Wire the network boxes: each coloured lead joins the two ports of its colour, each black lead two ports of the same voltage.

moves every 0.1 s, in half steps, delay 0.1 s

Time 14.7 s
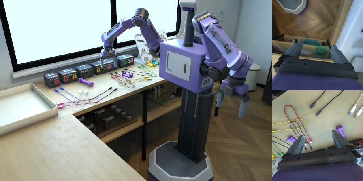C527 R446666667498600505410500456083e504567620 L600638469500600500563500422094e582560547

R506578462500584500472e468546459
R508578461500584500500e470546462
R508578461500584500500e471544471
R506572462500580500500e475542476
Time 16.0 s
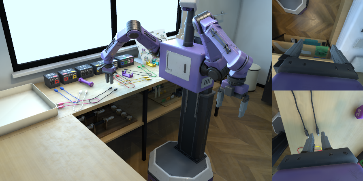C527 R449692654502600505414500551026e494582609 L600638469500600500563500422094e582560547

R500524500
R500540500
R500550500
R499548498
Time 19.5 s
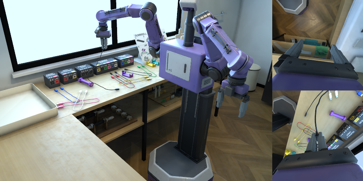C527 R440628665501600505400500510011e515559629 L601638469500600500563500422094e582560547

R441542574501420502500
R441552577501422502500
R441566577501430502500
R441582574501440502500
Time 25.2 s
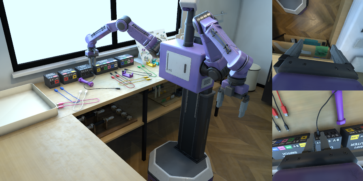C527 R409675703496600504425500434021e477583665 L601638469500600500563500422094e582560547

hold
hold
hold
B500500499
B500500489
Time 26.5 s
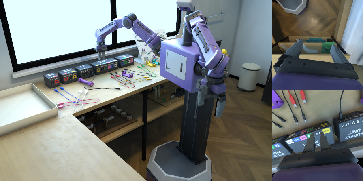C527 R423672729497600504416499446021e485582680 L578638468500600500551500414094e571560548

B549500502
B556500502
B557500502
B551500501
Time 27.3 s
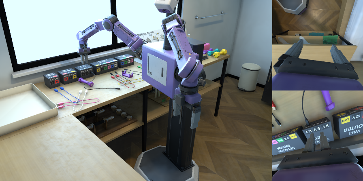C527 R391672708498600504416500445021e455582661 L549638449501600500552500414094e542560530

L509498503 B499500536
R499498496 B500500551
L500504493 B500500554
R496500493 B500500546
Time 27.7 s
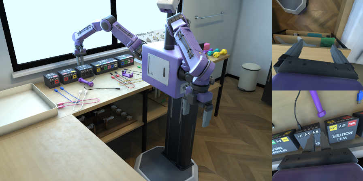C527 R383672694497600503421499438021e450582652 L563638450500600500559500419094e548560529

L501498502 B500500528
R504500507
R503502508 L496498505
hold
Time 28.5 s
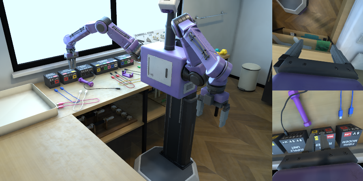C527 R375672678497600503427500431021e445582642 L575638451500600500566500425094e554560529

hold
hold
hold
hold
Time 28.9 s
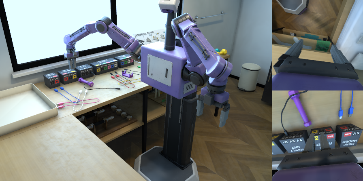C527 R375672678497600503427500431021e445582642 L575638451500600500566500425094e554560529

R512500497501510502500
R527504494503522501500
R552506488506542501500
R573508481510558501500
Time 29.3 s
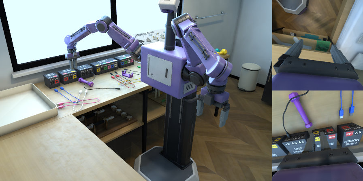C527 R378673678496600505422500437021e446581641 L575638451500600500566500425094e554560529

R588510478513572501500
R596510475514578500500
R599512476513578498500
R599512476511578495500
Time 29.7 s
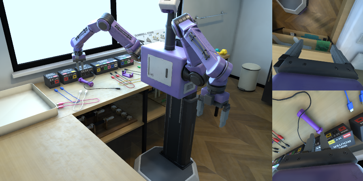C527 R393674674499599513403502476021e450575628 L575638451500600500566500425094e554560529

R599512476510578493500
R599512473510578493500
R601512472511578491500
R601512472511578491500
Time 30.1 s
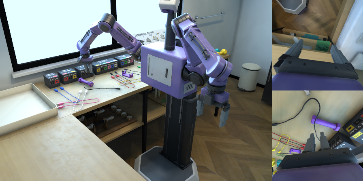C527 R410677670509598518403505523021e454574614 L575638451500600500566500425094e554560529

R601512472507578488500
R600512470507578488500
R600512470504578488500
R599512469504578488500
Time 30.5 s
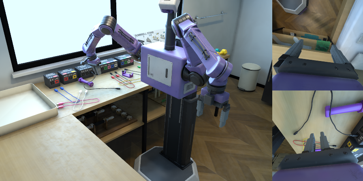C527 R428679665523596515425508566021e457575605 L575638451500600500566500425094e554560529

R600512466503580486500e502508482
R600512466500578486500e500506488
R597512465500578486500
R595514466498578487505
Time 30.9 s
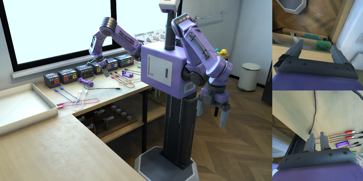C527 R446681660535594502465511593021e458577601 L575638451500600500566500425094e554560529

R591526467497574488500
R580540469495566489500
R555548478496544493500
R528546489497524495500
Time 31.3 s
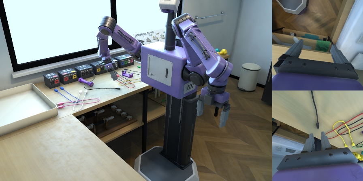C527 R462686654539591484508513599026e456576604 L575638451500600500566500425094e554560529

R508532497499508498500
hold
R500504500
hold
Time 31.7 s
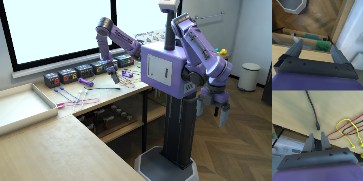C527 R464691654539590481515514598026e451579609 L575638451500600500566500425094e554560529

hold
R500510500500500500494
R500524500
R500540500
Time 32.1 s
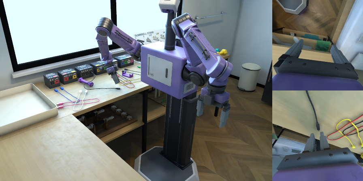C527 R464692654538590481515514598020e451579609 L575638451500600500566500425094e554560529

R500550500
R499548498500502500500
R499540498e477526515
R500524500
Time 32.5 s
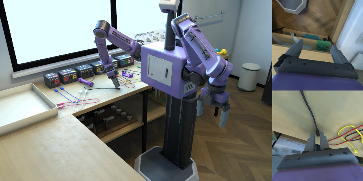C527 R464700653539590481516514598020e446583613 L575638451500600500566500425094e554560529

hold
R500502500
hold
hold
R500500500500500500480
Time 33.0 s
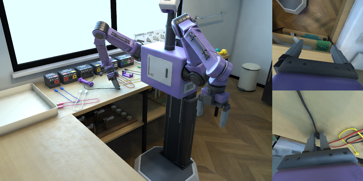C527 R464702653539590481516514598020e445585614 L575638451500600500566500425094e554560529

hold
hold
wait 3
R500484500
R500464500
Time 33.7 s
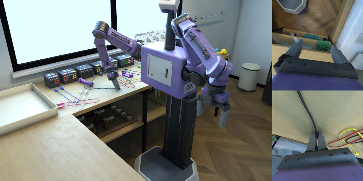C527 R464702653539590481516514598011e445585614 L575638451500600500566500425094e554560529

R500428500
R500400500
R500378500e577444442
R502370499e583450441
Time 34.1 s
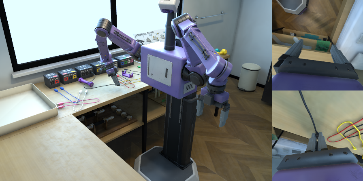C527 R463692653538591481516514598011e451579609 L575638451500600500566500425094e554560529

R502368499
R500368500
R500368500499498498500
R498368501499496498500
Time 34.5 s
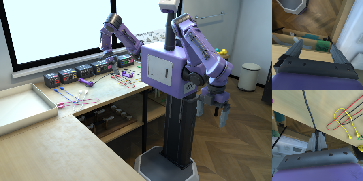C527 R463669653538591481516514598011e467570600 L575638451500600500566500425094e554560529

R489370505501484497500
R477378508501468497500
R458406513503446498500e534496483
R444438517504430499500e515504486
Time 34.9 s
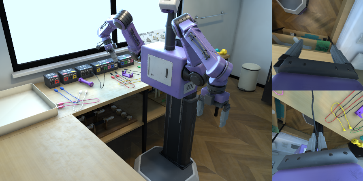C527 R462647654539591485508513599011e481565596 L575638451500600500566500425094e554560529

R435474521504420499500
R432496521504418499500
R432510521504418502500
R429512520504418502500
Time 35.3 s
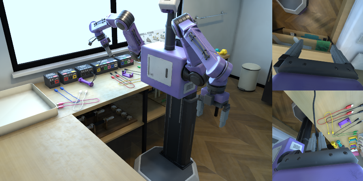C527 R451639657542591506464511593011e482566594 L575638451500600500566500425094e554560529

R429512520503418505500
R427512519503418505500
R427514519503418505500
R426512518503416505500
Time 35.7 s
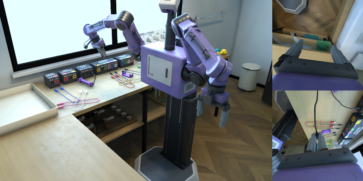C527 R439641660532591526424509564011e482567593 L575638451500600500566500425094e554560529

R426512515502416506500
R425512513502418506500
R425512513502418506500
R424512512502418506500
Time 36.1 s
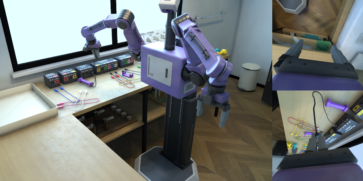C527 R426644663513591539402506519011e483565595 L575638451500600500566500425094e554560529

R424514512499418506500
R421516511499418506500
R412528512497420507500
R402544511497426507500
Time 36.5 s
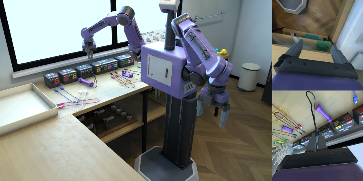C527 R412646665490591540405503470011e483561604 L575638451500600500566500425094e554560529

R396562513498444504500
R396576513499462503500
R400588515499480503500
R407594515
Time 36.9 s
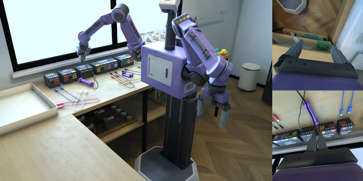C527 R395655666475591532422501437011e472560617 L575638451500600500566500425094e554560529

R422596515
R438598515
R457596514
R473592510
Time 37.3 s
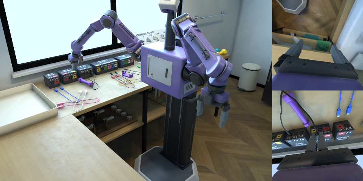C527 R380672668473591531425500434011e455571623 L575638451500600500566500425094e554560529

R487578509
R494560506
R499536506
hold
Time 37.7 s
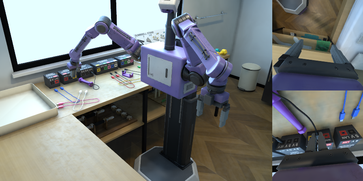C527 R376686670473591531425500434011e447580625 L575638451500600500566500425094e554560529

hold
hold
R498508504
R492518510499502498500
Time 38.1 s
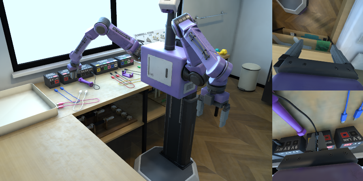C527 R376688670472591531425500434011e446581625 L575638451500600500566500425094e554560529

R488524518
R484524520
R486516519
R488508518
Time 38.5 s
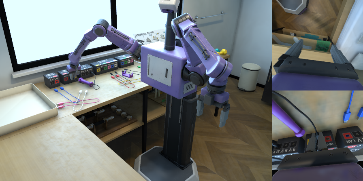C527 R374692673474591531424500435011e443584627 L575638451500600500566500425094e554560529

R486500519
R483498521501500502500
R481500522504500502500
R480500525505500504500
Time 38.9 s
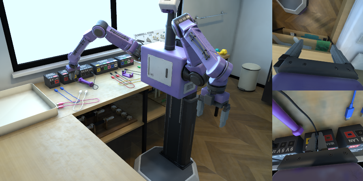C527 R371693676474592530424500434011e441586630 L575638451500600500566500425094e554560529

R483498521
hold
R492498510502500503500
R496498505 L495498503
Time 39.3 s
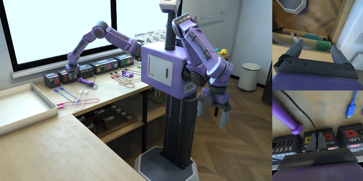C527 R370693677474591531424501434011e441588631 L576638450500600500566500425094e554560529

R500498500501500502500
R505498497
R505498497500500500500 L501498502
R506498494
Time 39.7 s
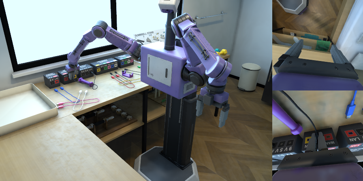C527 R370693677473591531424500434011e441587631 L575638451500600500566500425094e554560529

L504500499
hold
hold
R505498497499502498510
